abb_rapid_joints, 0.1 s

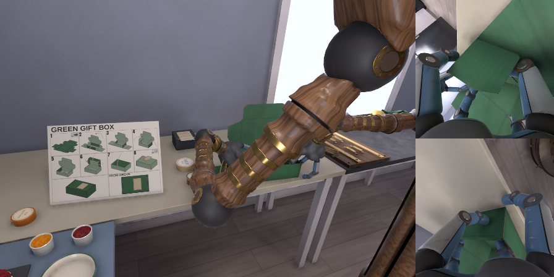R joints 57 54 -120 128 23 -85 -19, 505 -95 41, 37 6 -92, -18 98 0, 2, tips 0 1 168, 64 0 179, -6 22 180, -87 1 180. L joints 77 35 -94 96 88 -79 -78, 562 131 49, -5 -82 -58, 4 57 -82, 51, tips 0 41 179, 84 -4 179, 0 -30 179, -119 -3 175. Torso joints 396. Base. Camera -238 662 632, 84 -32 -44, -34 -94 4
T_ROB_R: MoveAbsJ [57.3,54.2,-120.5,128.5,23.2,-84.9,-19.4], vmax, fine, tool0;
T_ROB_R: g_MoveTo 1.9;
T_ROB_R: Set_thumb [0.0,0.7,168.4];
T_ROB_R: Set_index [63.6,0.0,178.6];
T_ROB_R: Set_middle [-6.3,22.2,180.3];
T_ROB_R: Set_ring [-86.9,1.1,179.7];
T_ROB_L: MoveAbsJ [76.8,34.9,-93.6,96.2,88.0,-78.7,-78.4], vmax, fine, tool0;
T_ROB_L: g_MoveTo 51.0;
T_ROB_L: Set_thumb [0.0,40.8,178.7];
T_ROB_L: Set_index [83.6,-3.5,179.2];
T_ROB_L: Set_middle [-0.2,-29.8,179.0];
T_ROB_L: Set_ring [-119.0,-3.2,174.6];
Set_torso [396.2];
Set_base [0.0,0.0,0.0];

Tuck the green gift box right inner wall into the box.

T_ROB_R: MoveAbsJ [56.3,53.7,-118.7,126.4,27.3,-85.5,-20.3], vmax, fine, tool0;
T_ROB_R: g_MoveTo 0.0;
T_ROB_R: Set_thumb [0.0,11.2,161.1];
T_ROB_R: Set_index [64.4,0.2,178.8];
T_ROB_R: Set_middle [0.1,6.8,173.3];
T_ROB_R: Set_ring [-75.4,-5.5,180.9];
T_ROB_L: MoveAbsJ [76.7,34.7,-93.6,95.7,88.3,-78.8,-78.8], vmax, fine, tool0;
T_ROB_L: g_MoveTo 58.9;
T_ROB_L: Set_thumb [0.0,49.8,176.7];
T_ROB_L: Set_index [70.6,-0.5,181.2];
T_ROB_L: Set_middle [-0.2,-29.7,179.0];
T_ROB_L: Set_ring [-111.0,-0.2,177.7];
Set_torso [395.2];
